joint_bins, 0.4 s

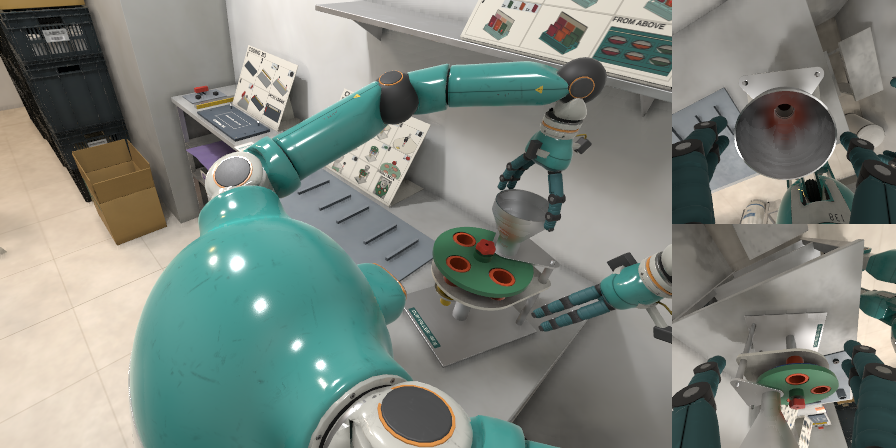R joints 87 70 -63 100 -67 77 56, 468 -160 256, 4 42 -91, -99 12 1, 126, tips 0 -74 146, 12 73 147, -12 73 147. L joints 116 30 -79 54 -71 101 -57, 533 30 338, 0 0 -100, -29 -96 0, 124, tips 0 71 145, 12 -70 147, -12 -70 147. Torso joints 487. Base. Camera -113 -316 748, 40 68 -62, 88 -48 4

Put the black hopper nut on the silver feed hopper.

145 114 127 159 120 131 164 197 128 138 128 128 114 128 128 114 128 137 149 130 139 136 141 167 255 128 128 128 128 127 128 128 127 128 128 128 128 128
